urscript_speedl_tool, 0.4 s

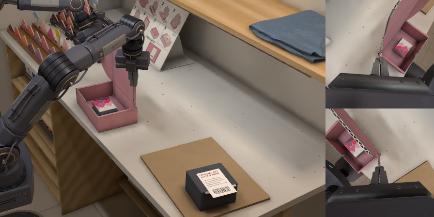R -85 850 1578, 2 99 15, 99 0 -12, 2. L -225 873 1839, 44 86 -25, -48 0 -88, 3. Base. Camera 1043, 1 52 86, 100 -2 0

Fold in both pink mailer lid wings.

speedl(in_tool([0.008, -0.041, 0.001, -0.16, 0.01, 0.98]), a=5) # right
rq_move(246) # right
speedl(in_tool([0.009, 0.051, 0.005, 0.51, 0.00, -0.85]), a=5) # left
rq_move(246) # left
set_base([0.000, 0.000, 0.000])
